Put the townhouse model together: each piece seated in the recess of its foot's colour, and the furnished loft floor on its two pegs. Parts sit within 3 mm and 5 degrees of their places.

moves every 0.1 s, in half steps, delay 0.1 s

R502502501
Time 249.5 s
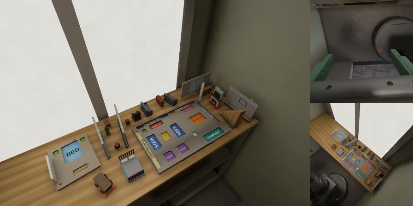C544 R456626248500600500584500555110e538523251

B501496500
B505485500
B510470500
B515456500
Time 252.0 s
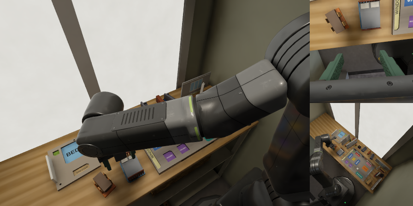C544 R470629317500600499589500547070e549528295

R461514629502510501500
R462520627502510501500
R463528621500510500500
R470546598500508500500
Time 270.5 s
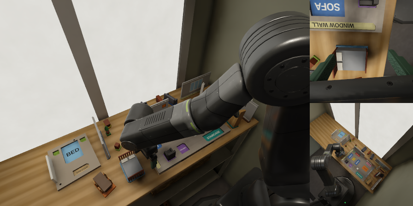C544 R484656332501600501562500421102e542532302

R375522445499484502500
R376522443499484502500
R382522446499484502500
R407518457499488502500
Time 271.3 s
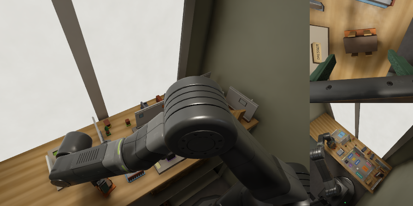C544 R443663313501600500575500434102e516551294

hold
hold
hold
R504498502
hold
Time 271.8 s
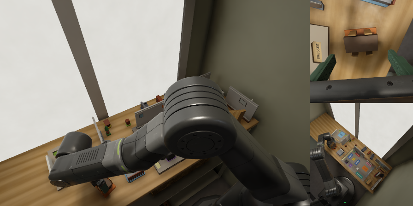C544 R442663313500600500575500434102e516551294

hold
hold
R507530504
R510558507
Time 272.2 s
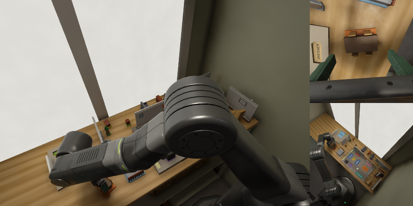C544 R443664313500600500575500434102e516551294

R512570511
R510560510
R508538506
hold
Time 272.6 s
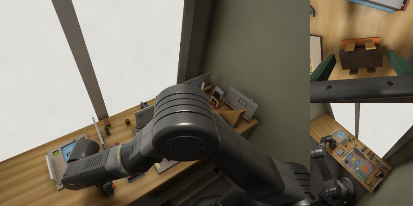C544 R445677315500600500575500434102e511556295

hold
R502500501500500500467
hold
hold
R501500498
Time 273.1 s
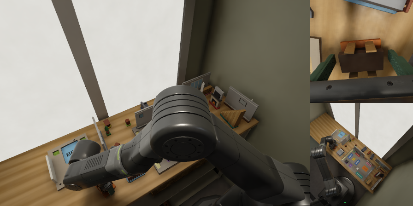C544 R445677315500600500575500434098e511557295

hold
hold
hold
R502500501500500500492
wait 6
R504470502
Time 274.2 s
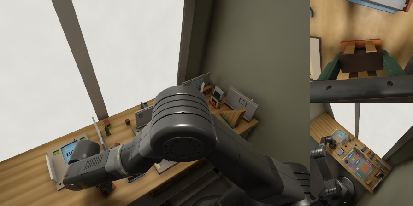C544 R445677315500600500575500434075e511557295

R509438505500498500500
R528410520500492500500
R552404539500484500500
R579424560500474500500
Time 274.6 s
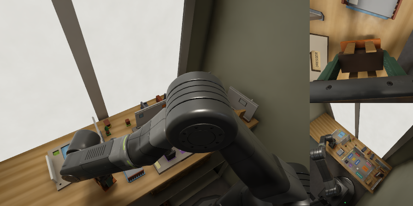C544 R449664318500600500578500437075e517550296

R598456575500468500500
R610484584500466500500
R611498584501466498500
R611504584501464498500
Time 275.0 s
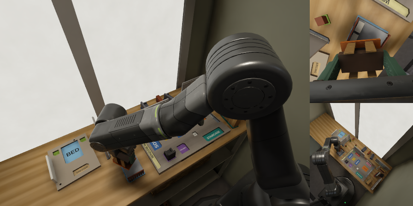C544 R469655334500600500590500457075e532538303

R610506586501464498500
R611506585500464500500
R611504585500464500500
R611504585501464498500
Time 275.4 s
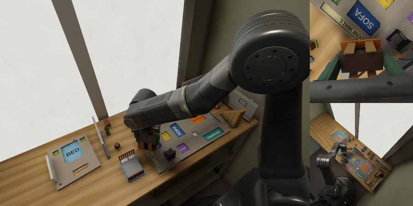C544 R493656352500600500598500482075e543533311

R610506586501464498500
R609506585501464498500
R609504585503466499500
R611504585503466499500
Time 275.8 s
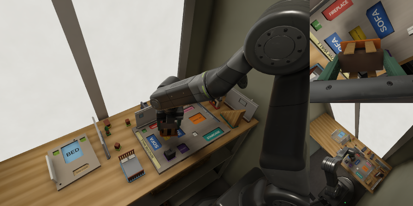C544 R516657370500600500600500509075e553530319

R610506586501464498500
R610508586501464498500
R609514585501464498500
R602528580501466498500
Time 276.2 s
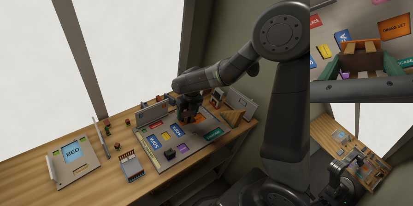C544 R539658388500600500594500534075e562530329

R588544572501470498500
R559554547501482498500
R528554524500492500500
R508536506
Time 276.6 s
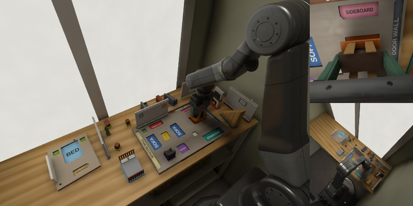C544 R555667400500600500587500550075e566535342

hold
R500502500503500499500
hold
hold
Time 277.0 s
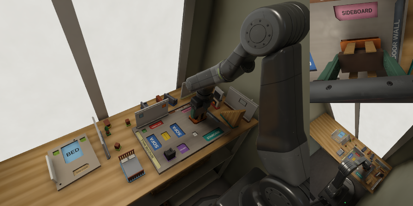C544 R556670401501600501586499551075e565538346

hold
hold
R499500497
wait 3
R498506499
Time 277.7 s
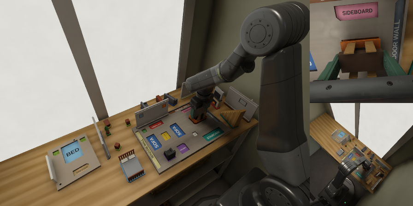C544 R556670401501600501586499551075e565538345

R498510499
R501510498
R501506498
R501506498
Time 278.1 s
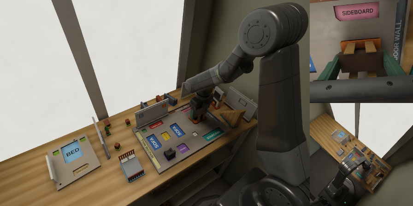C544 R556671401501600501586499551075e565538346

R500508500
R501510498
R501510498
R501510498
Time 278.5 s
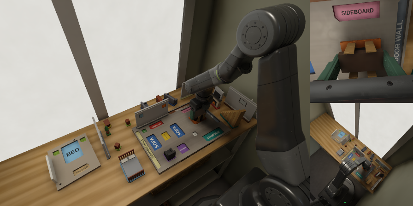C544 R556673401501600501586499551075e564539347

R500508500
hold
R501502498499500502500
hold
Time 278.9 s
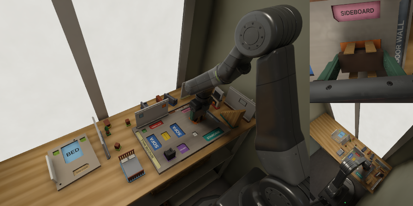C544 R556674401501600501586499551075e564540348

hold
R500500500500500500510
R500500500500500500508
hold
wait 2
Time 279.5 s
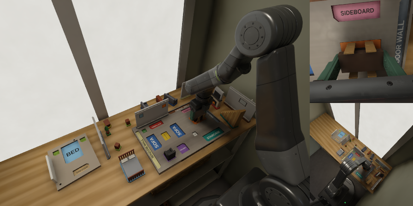C544 R556674401500600500586500551075e564540348

hold
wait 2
R501478498
R502454496
R509430496
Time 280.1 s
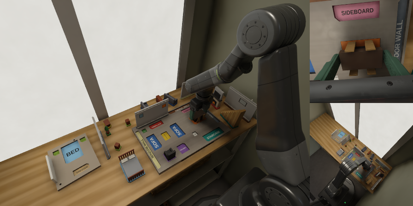C544 R556671401500600500586500551083e564539347

R524422493500502500475
R557424483500504500500
R587436474500506500500
R606452468500506500500
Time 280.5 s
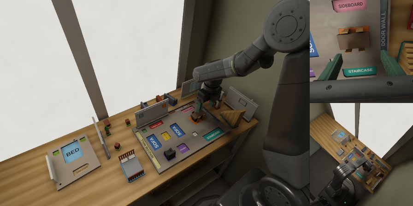C544 R564655398500600501587500549064e572531336

R612464465498506499500
R612472465498506499500
R606476468500506500500
R584482475501504498500
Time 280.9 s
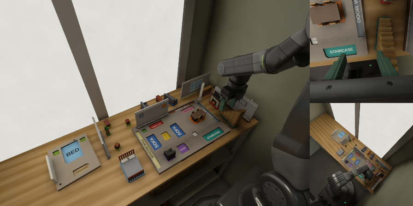C544 R587647391499600500589501545058e584525326

R557486483499504497500
R528494490
hold
hold
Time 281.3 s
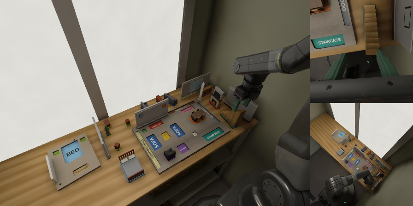C544 R598645388500600500590500543058e589523321

hold
R500502500
R503502504
R509500521500504500500
R514502537500508500500
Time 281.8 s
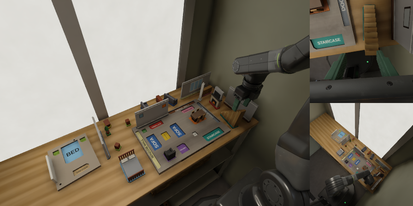C544 R598645389500600500590500543058e589523321

R513526539502510501500
R511556531
R507584517500504500500
R504598509
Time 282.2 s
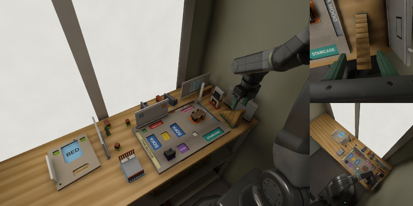C544 R601652396500600500593500538058e590526331

R501590503
R500570500
R499538497
R500514500
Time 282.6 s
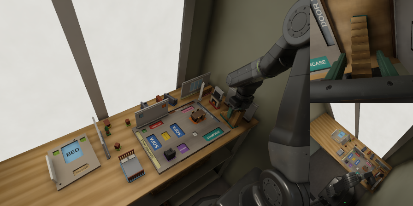C544 R601669397500600500593500537058e589534346

hold
R500500500500500500467
hold
hold
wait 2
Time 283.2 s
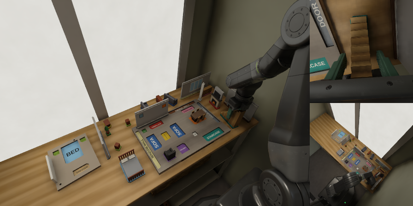C544 R601670397500600500593500537058e589534347

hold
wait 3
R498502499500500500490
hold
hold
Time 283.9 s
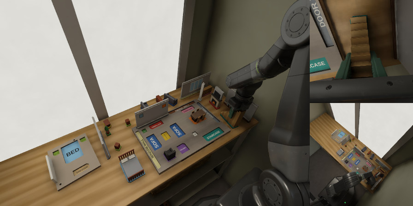C544 R601670397500600500593500537032e589534347

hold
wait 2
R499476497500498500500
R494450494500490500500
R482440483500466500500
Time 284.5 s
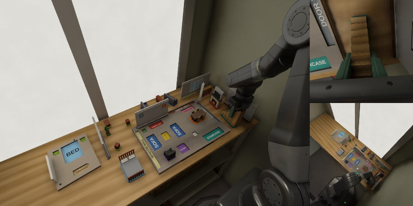C544 R601666397500600500592500538032e589534346

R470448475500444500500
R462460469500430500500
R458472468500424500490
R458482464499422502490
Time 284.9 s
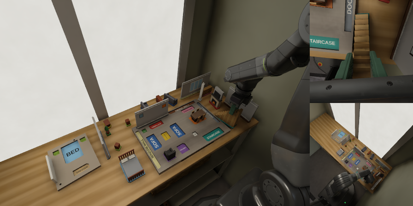C544 R595656392501600501569499572033e587527333

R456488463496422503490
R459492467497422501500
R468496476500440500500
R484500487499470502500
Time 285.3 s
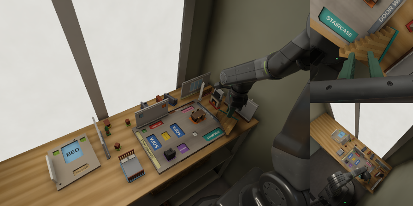C544 R586653385500600500520499598023e585525325

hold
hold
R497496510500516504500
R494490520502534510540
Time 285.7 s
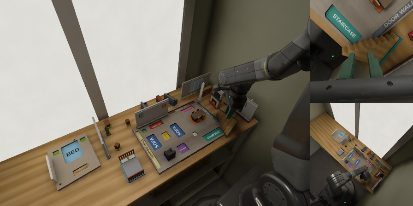C544 R585653384499600500514500599023e584524324

R493482530503554515540
R490478536503568520540
R490476536507576522540
R491474529511578522540
